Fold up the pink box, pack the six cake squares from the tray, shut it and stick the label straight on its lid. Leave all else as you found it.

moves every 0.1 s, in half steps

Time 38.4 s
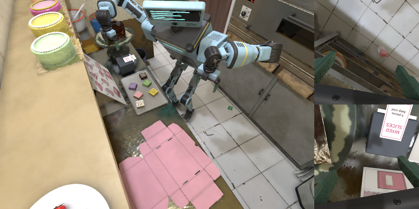C552 R414672520500600499575500434110e429620596 L564684423500600501574501433110e639638433

hold
R500496500 L500496500
R500486500e504484500 L500486500e501480506
R501472502e507468501 L500472500e501460511
R501458502e508458502 L501460502498500501500e502446512
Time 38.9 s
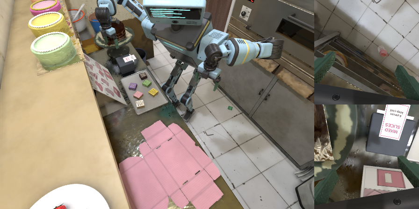C552 R414668520500600499575500434110e430616596 L564680423500600501574501433110e639634434

R501450502e507454501 L501452502e500442513
R500448500498500501500e509452500 L500448500e500440513
R499454498e509454500 L500454500e498446510
R500460500e506458499 L500458500e499450507
R500460500e504458498 L500460500e499452507
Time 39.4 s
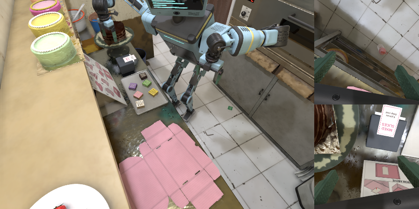C552 R415656520499600499575500434110e432604596 L564668424499600500574501433110e639619437

R500458500e505456497 L500460500e499450507
R500458500e505456497 L499458498e499450507
R500458500e504458500 L499458498e499452507
R500460500e504458498 L500460500e499452507
R500458500e506456499 L500458500e502450508
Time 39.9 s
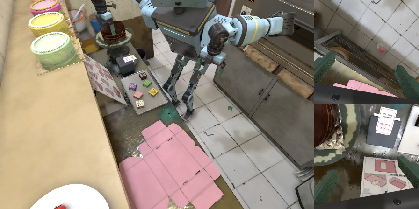C552 R415644520499600498575499434110e434593596 L564657423499600500574501433110e639605439

R500460500e506456499 L500458500e499450507
R500460500e504458498 L500460500e499452507
R500464500e504458498 L500464500e499452507
R499470498e503458496 L500470500e498452505
R497484499502500499500e500466496 L500482500e498458501
